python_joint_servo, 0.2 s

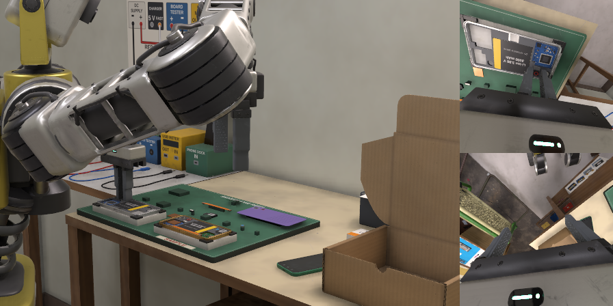R joints 124 55 -89 125 -58 101 -106, 300 -190 288, 0 0 -100, 0 100 0, 110. L joints 108 120 -115 119 78 -86 33, 215 502 46, 0 0 -100, -53 85 0, 15. Torso joints 373. Base. Camera 50 -1222 521, 23 95 -21, 97 -23 0
right.servo_j([2.158, 0.961, -1.561, 2.189, -1.004, 1.764, -1.854])
right.gripper.move(0.110)
left.servo_j([1.885, 2.090, -2.010, 2.072, 1.359, -1.501, 0.580])
left.gripper.move(0.015)
torso.move(0.373)
base.move(0.000, 0.000, 0.000)

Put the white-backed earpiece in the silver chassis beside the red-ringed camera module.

left.servo_j([1.888, 2.066, -1.984, 2.080, 1.379, -1.527, 0.604])
